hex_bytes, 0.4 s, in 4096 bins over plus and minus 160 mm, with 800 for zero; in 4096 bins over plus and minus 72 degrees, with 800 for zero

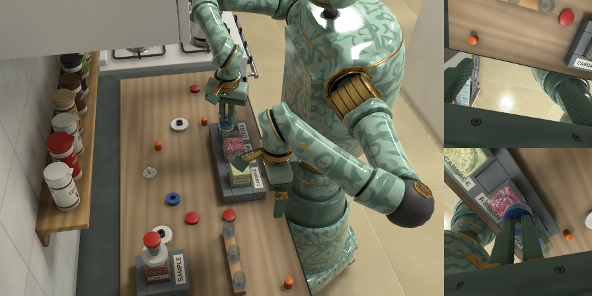R 12 844 947, -1 100 -1, -97 -1 23, 11. L 113 797 641, 1 100 0, -16 0 99, 110. Base. Camera 1037, 0 71 70, 100 0 0

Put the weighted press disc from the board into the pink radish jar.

80872686A800800800FFA800800800800800800000800800800
